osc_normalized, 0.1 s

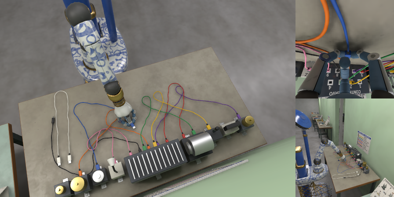R 541 73 12, 54 13 -83, 19 94 27, 16, tips 0 -5 143, 12 17 140, 18 -10 95. Base. Camera 862 31 1086, -37 15 -92, 34 94 2

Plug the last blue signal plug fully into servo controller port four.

[0.000, 0.000, 0.038, 0.000, 0.000, 0.000, 0.99, 0.000, 0.000, 0.000, 0.000, 0.000, 0.000, 0.000, 0.000, 0.000, 0.000, 0.000, 0.000]
